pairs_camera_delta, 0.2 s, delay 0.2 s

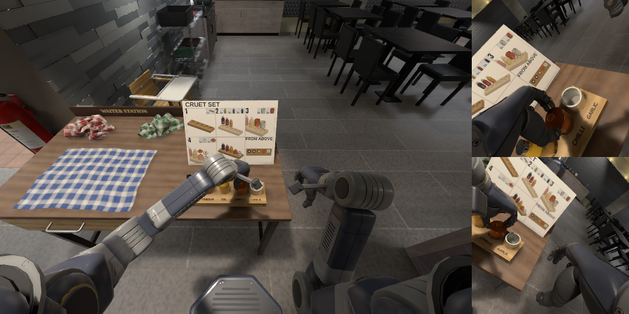R 210 110 536, 0 66 75, 1 -75 66, 68, tips 15 6 124, 24 88 126, 6 88 125, -10 40 66, -22 39 60. L 18 99 669, -1 66 75, -45 67 -59, 40, tips 15 -19 124, 24 -74 126, 7 -75 125, -10 -40 66, -21 -39 60. Base. Head 0 49. Camera 1460, 0 -66 -75

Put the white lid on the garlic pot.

R: grip=-17 thumb thumb_x=+0 thumb_y=+8 thumb_z=+0 index index_x=+0 index_y=-11 index_z=+0 middle middle_x=+0 middle_y=-10 middle_z=+0 ring ring_x=+0 ring_y=+0 ring_z=+0 little little_x=+0 little_y=+0 little_z=+0 | L: position x=+0 y=-26 z=-30 grip=-1 thumb thumb_x=+0 thumb_y=-1 thumb_z=+0 index index_x=+0 index_y=+0 index_z=+0 middle middle_x=+0 middle_y=+0 middle_z=+0 ring ring_x=+0 ring_y=+0 ring_z=+0 little little_x=+0 little_y=+0 little_z=+0 | base forward=+0 left=+0 turn_left=+0.0 | head pan=+0.1 tilt=+0.0
